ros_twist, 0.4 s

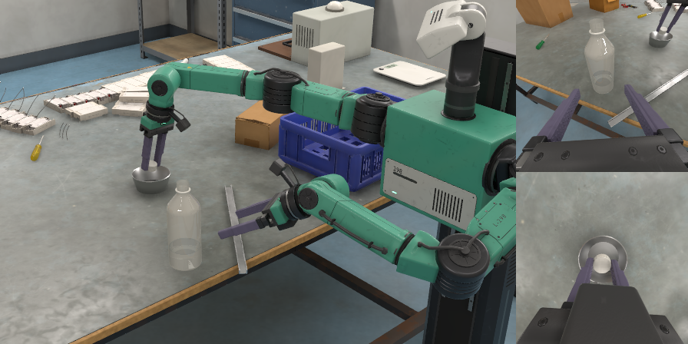R 333 -701 69, 9 -18 -98, -99 -13 -7, 30. L 431 -255 127, 39 -78 -50, -89 -45 0, 80. Camera 1321 801 930, -60 -66 -44, -75 67 1

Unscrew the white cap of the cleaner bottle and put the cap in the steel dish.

right_twist: {linear: {x: 0.003, y: -0.003, z: -0.088}, angular: {x: 0.00, y: 0.00, z: 0.00}}
right_gripper: {position: 0.021}
left_twist: {linear: {x: 0.000, y: 0.000, z: 0.000}, angular: {x: 0.00, y: 0.00, z: 0.00}}
left_gripper: {position: 0.080}
